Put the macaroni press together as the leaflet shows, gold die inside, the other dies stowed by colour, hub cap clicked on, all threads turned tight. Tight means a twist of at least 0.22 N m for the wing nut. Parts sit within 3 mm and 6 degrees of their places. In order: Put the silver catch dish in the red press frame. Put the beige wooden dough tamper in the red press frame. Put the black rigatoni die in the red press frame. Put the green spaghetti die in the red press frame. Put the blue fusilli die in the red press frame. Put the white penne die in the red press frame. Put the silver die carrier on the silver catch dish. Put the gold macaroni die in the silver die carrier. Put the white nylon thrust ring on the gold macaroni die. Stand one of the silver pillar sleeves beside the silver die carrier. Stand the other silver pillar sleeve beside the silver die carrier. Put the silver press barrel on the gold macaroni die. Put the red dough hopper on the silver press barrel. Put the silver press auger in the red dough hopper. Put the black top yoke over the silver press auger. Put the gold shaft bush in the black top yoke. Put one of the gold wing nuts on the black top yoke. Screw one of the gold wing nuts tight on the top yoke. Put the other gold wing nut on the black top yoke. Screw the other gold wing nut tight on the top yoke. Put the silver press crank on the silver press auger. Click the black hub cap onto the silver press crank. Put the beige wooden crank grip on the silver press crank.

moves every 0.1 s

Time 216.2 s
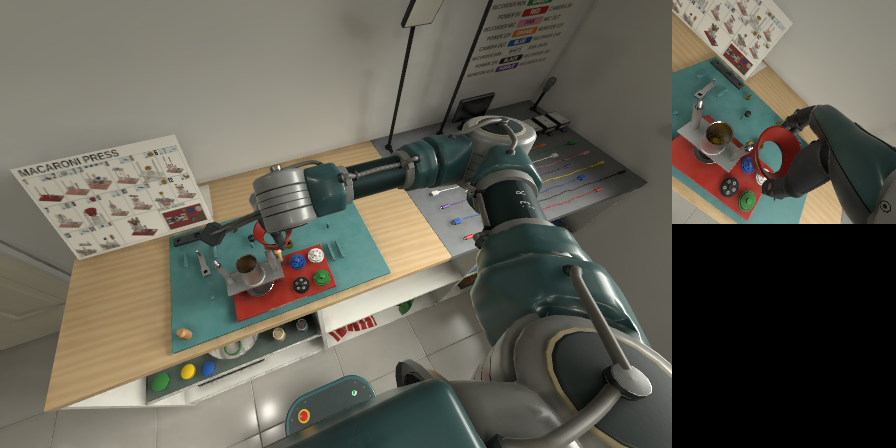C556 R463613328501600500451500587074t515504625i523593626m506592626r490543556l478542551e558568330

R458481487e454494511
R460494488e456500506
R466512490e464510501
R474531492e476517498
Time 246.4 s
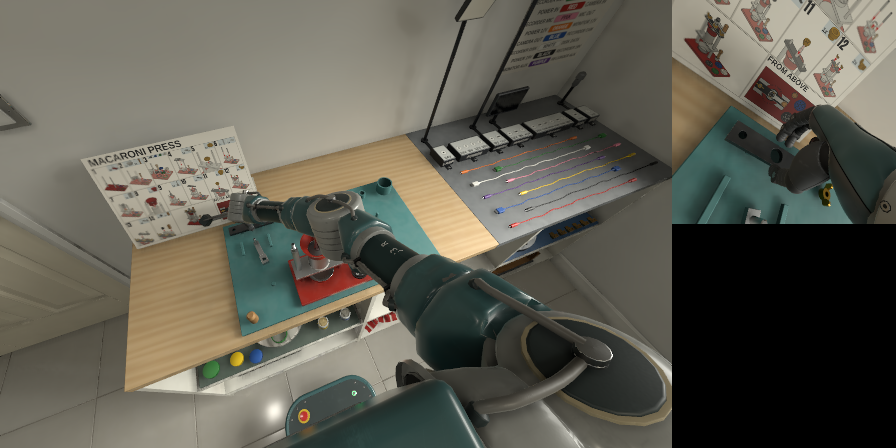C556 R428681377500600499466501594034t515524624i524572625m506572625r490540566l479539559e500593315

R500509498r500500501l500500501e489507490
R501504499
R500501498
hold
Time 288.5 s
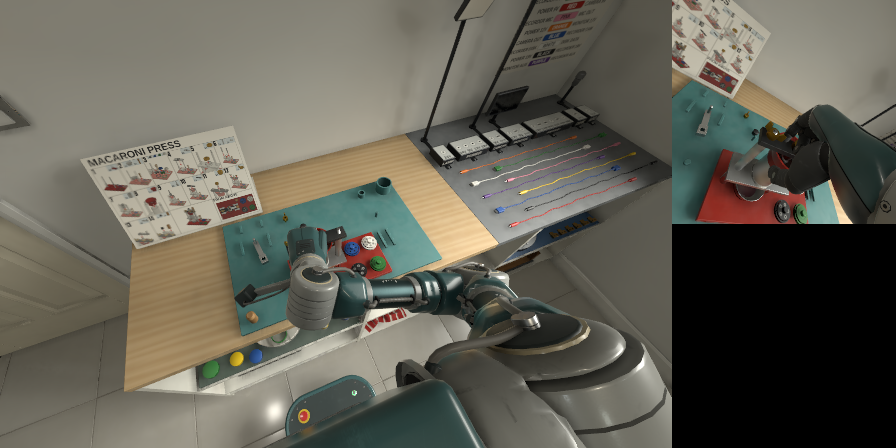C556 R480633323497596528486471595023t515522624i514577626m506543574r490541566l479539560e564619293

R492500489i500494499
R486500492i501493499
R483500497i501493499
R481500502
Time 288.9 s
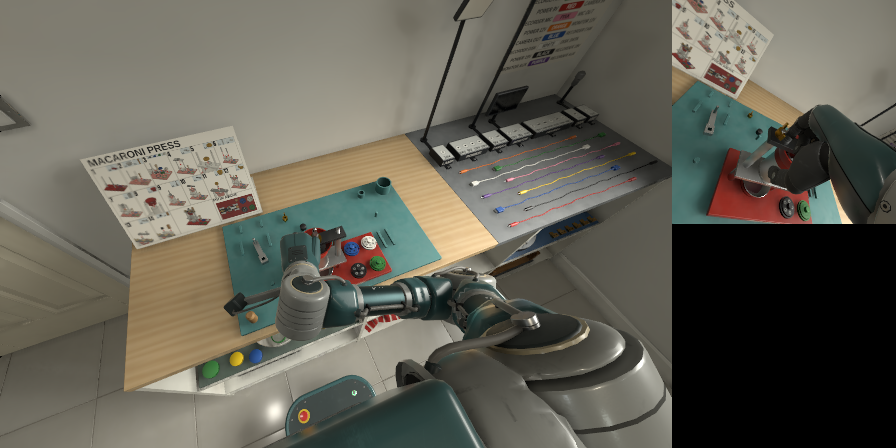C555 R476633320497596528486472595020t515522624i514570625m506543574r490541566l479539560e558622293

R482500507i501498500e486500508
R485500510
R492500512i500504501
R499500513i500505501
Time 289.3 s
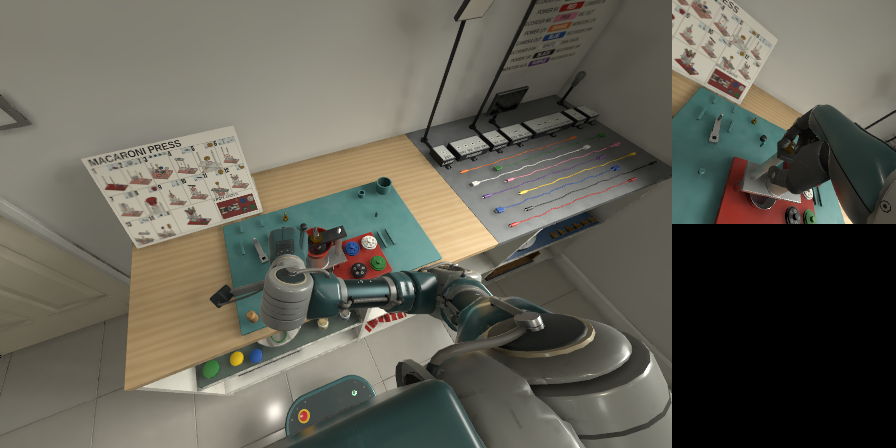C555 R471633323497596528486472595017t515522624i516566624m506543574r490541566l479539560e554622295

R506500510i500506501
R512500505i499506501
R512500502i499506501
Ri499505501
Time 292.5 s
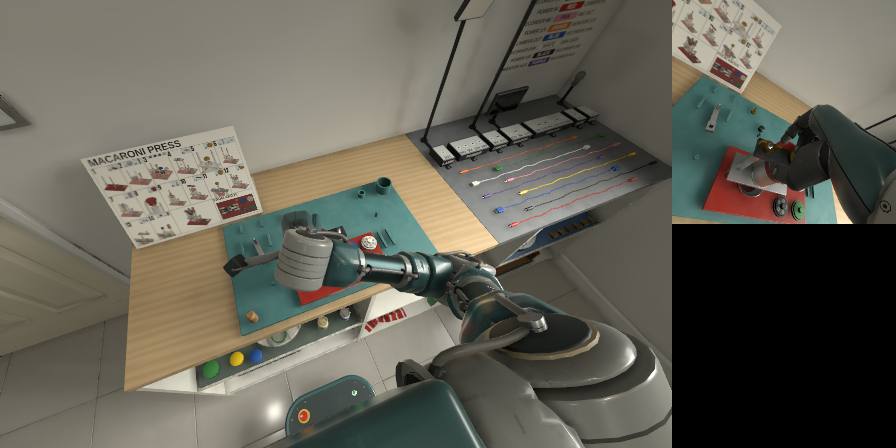C555 R478627327499599511480489597013t515529623i515570625m506543573r490541565l479539559e557618300

R489495510489489497500t500500501i500499501m500500501r500500501l500500501
R492496507492480498500t500498502i500498502
R496498502496466499500t499499501i499500501
R500499499499457500500t500502500i500495500
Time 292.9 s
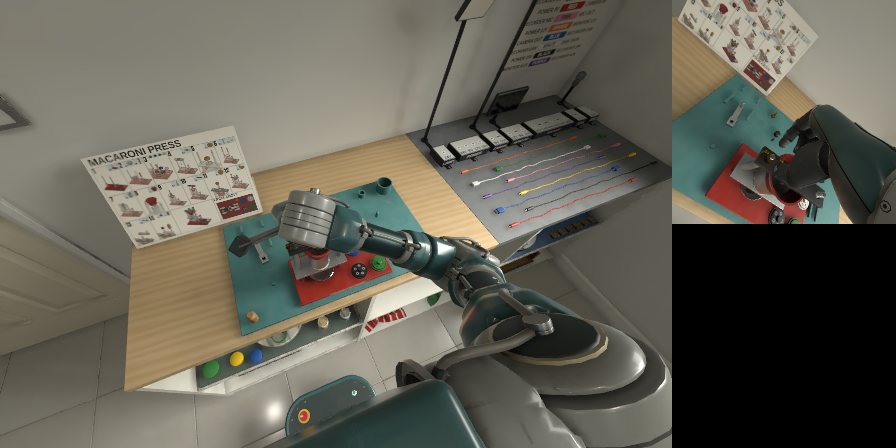C556 R475625329502600499451502587009t515531624i515565626m506543574r490541566l479539560e561613304

R501499498500454501500i500497499
R500500499500454501500t501506498i501493498m500500499r500500499l500501499
R500501499499453500500t500499500i500499500m500500501r500499500l501500500
R500500499499453500500t500503500i500497500m499500500l500500499
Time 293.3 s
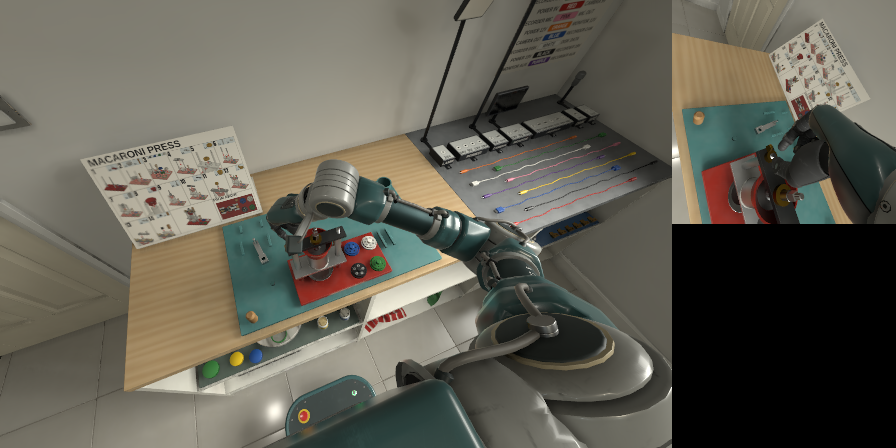C556 R474625330502600499407502536002t516535623i516560624m507543573r490540565l479539559e572603307

R500500499499453501500t500505499i500494499m500500497r500500497l500500498
R500501499500454501500t501510497i502491497r500500497l501500497
R500501499500454501500t500496501i500503501m500500501r500500501l500500501
R499500499499453500500i499506502m500500502r500500502l500500502
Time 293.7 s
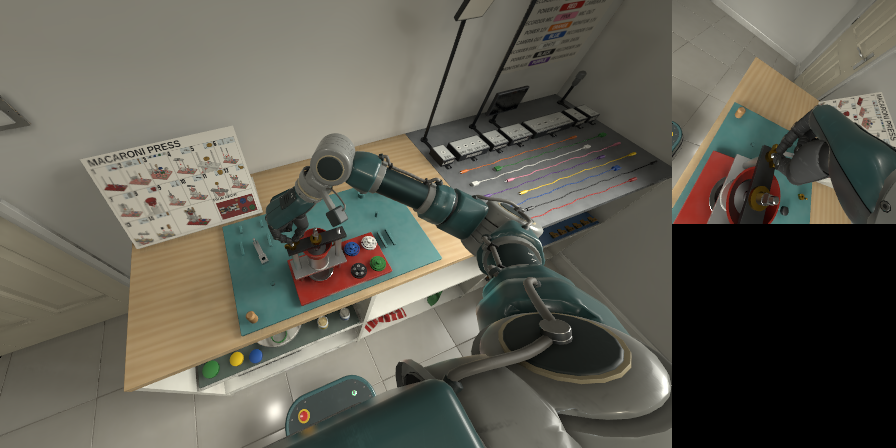C556 R474625329501600500405501469000t516540622i517555623m506543572r490540564l479539557e569597313

R499500499499453500500t499493502m500500502
R499500499500453500500m500500501r500500501
R500500499500453500500
R500500499500453499500e464486518
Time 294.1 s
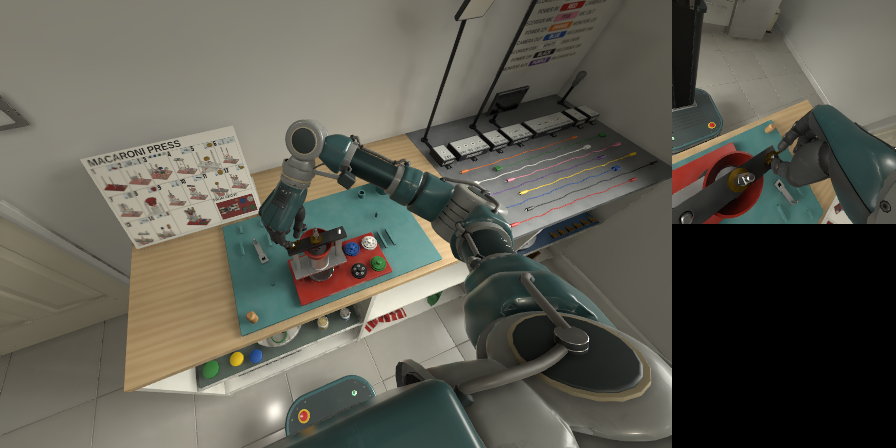C556 R474625329500600499446500416004t515533624i516560625m506543574r490540566l478539559e555595320

R500500498500453499500e468472522
R500499499500460500500e476467520
R499498499500473500500e484473514
R499498498500486500500
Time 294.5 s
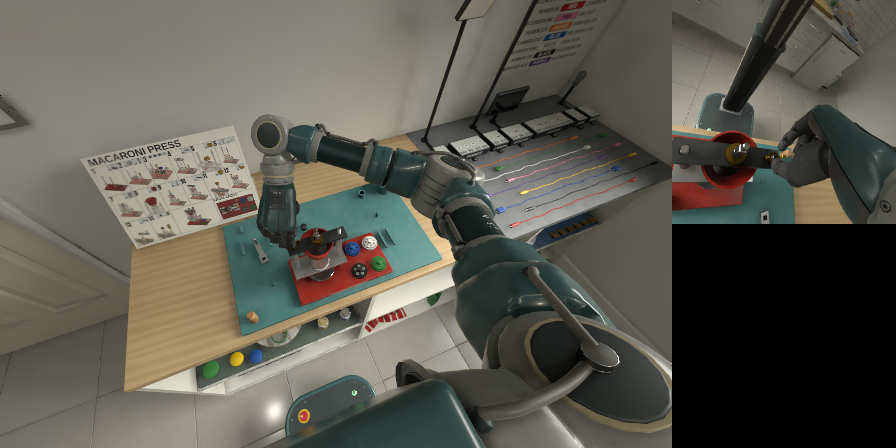C556 R474624329500600499500499400004t515533624i516560625m506543574r490540566l478539559e546583328

R499499497500495500500e496493503
hold
R499499499500500500500
hold
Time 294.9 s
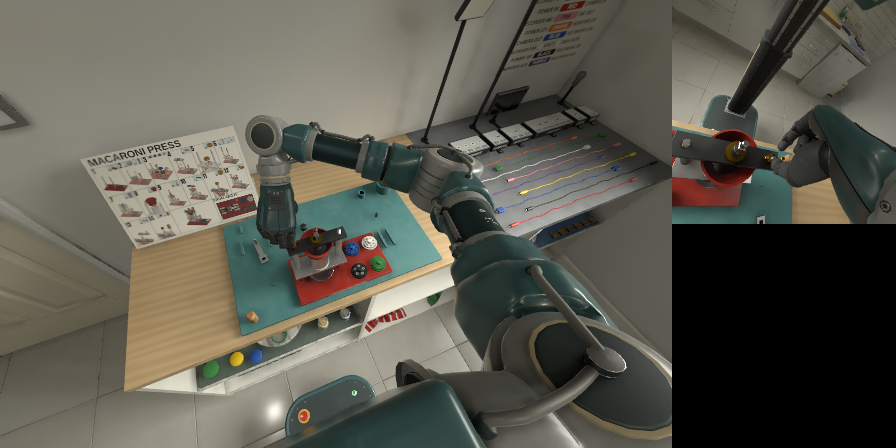C556 R474624329500600499505499400004t515533624i516560625m506543574r490540566l478539559e544581329

hold
R499505498500503500500
R498510498501506501500
R499512499501507501500
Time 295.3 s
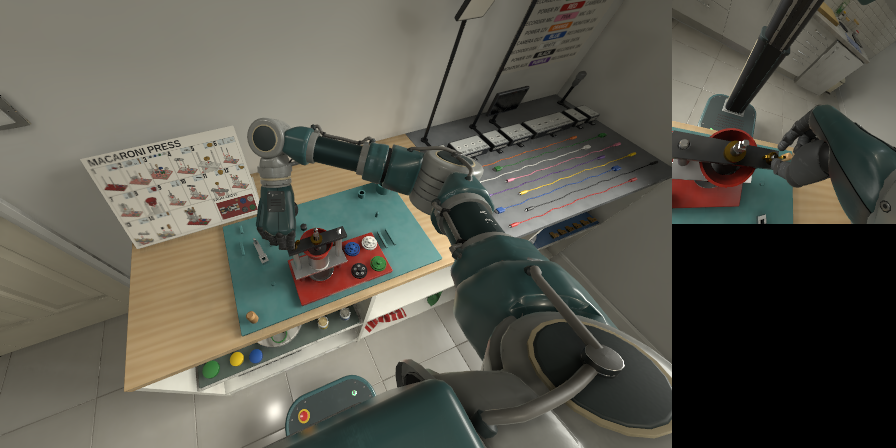C556 R474626329500600499501499400004t515533624i516560625m506543574r490540566l478539559e545583328

R499510499500509500500
R499507498500516500500
R499503498500523500500
R500501498500526500500
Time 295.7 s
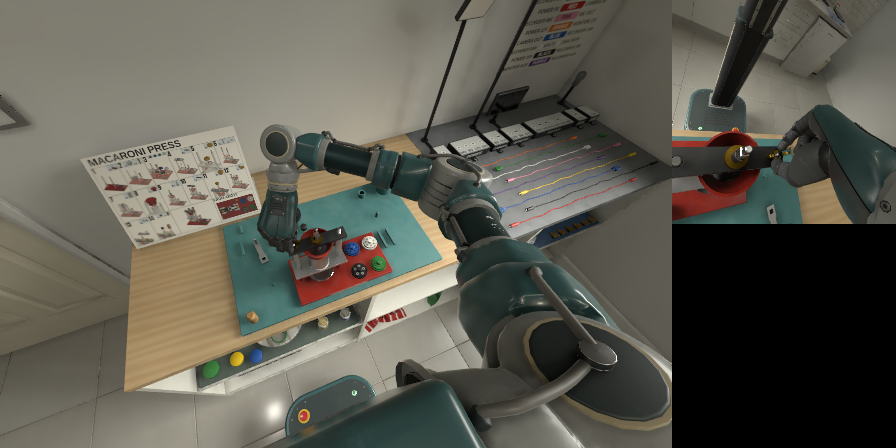C556 R473629329500600499478499402004t515533624i516561625m506543574r490540566l478539559e550585327

R500501499500527500500
R500501499500528500500
R499500499500528501500t501501500e525500493
R499500498500527501500
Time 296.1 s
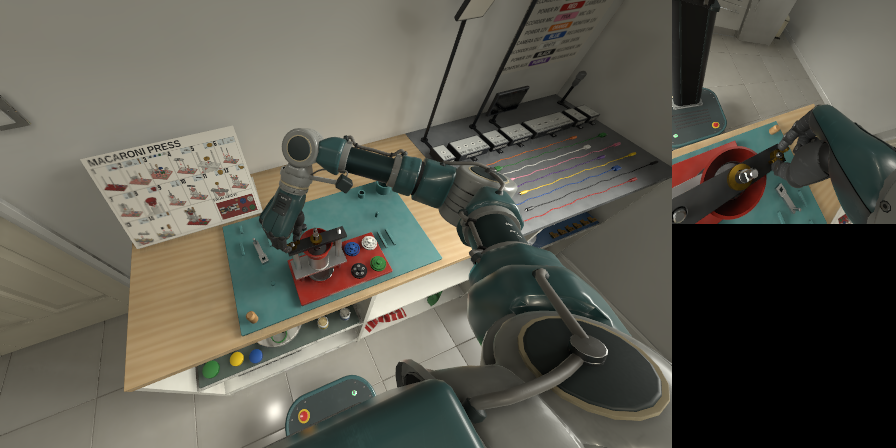C556 R473630329500600499441499419006t513532624i516561626m506543574r490540566l478539559e560586323

R499500498500527500500t502501500
R499500498500527500500t503502500
R499500499500527500500t504502500
R500500499501528501500i499499500
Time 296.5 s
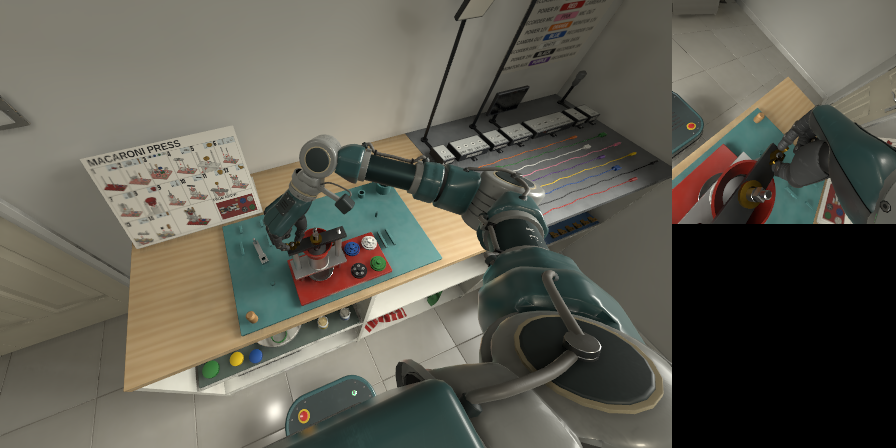C556 R473630329500600500415500448006t513531625i516561626m506543574r490540566l479539559e569586320

R500500499501527501500t505503499
R499499499500520500500
R499500499500513500500t505503499
R499500499500510500500t506503499
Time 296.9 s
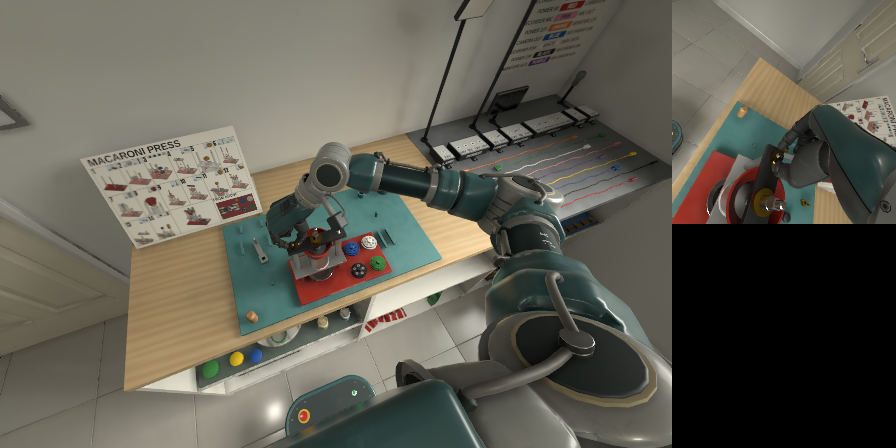C556 R473630329500600500403500476006t513531624i515561626m506543574r490540566l478539559e574586317

R500499499500510500500t506504500
R499499499500510500500t507504500
R499500499500510500500
R499500499500517500500t508505499i500498499
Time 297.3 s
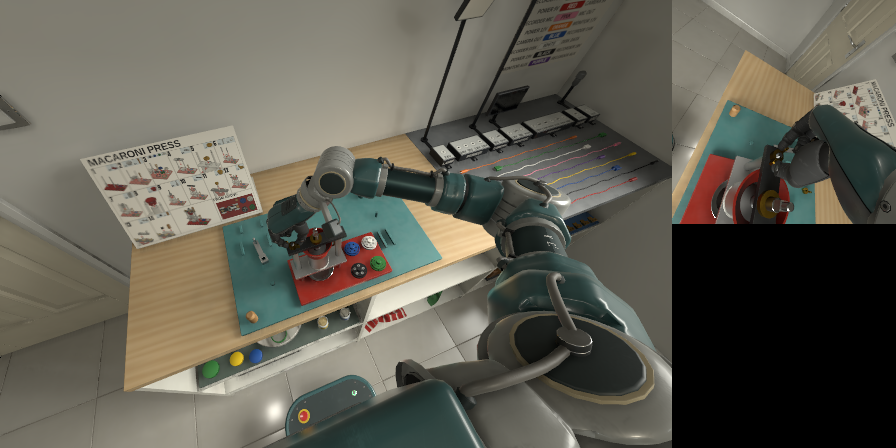C556 R473630330500600500401500488006t513531625i515561626m506543574r490540566l478539559e576587316

R499500499501523500500
R500500499501520500500i499498499e506499496
R500499499500514500500t509506499
R499499499500510500500
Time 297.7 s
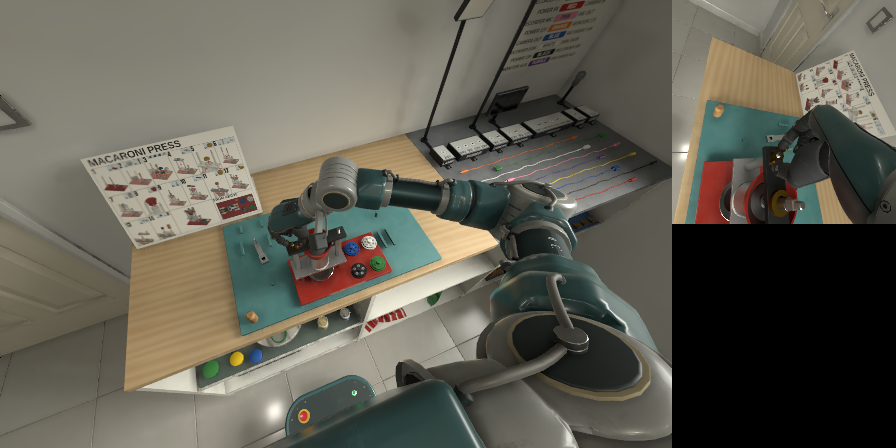C556 R473630330500600500401500516006t513532625i516562625m506543574r490540566l478539559e578587315

R499499499500509500500
R499500499500510500500
R499500499500510500500t509507498i499497499
R499499499501510500500t510507498
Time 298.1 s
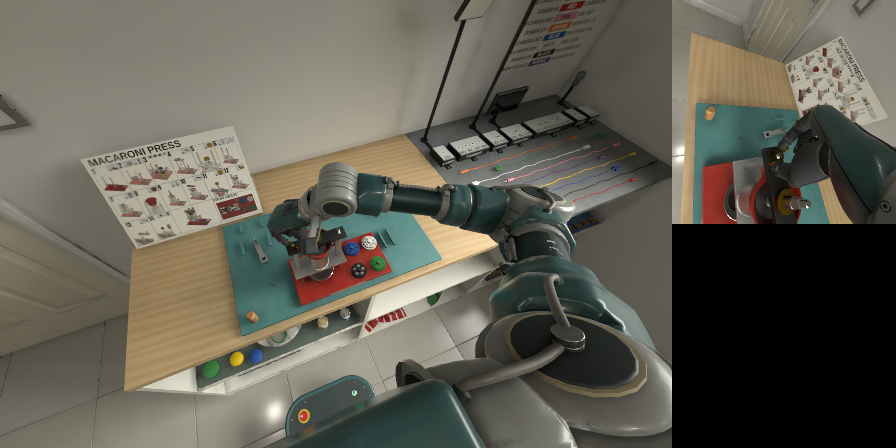C556 R473630330500600500404500529006t513531625i516561625m506543574r490540566l479539559e578588314

R500499499501510500500
R500499499500510500500
R499499499500510500500t511508498
R499499499500510500500t512508498i499496499
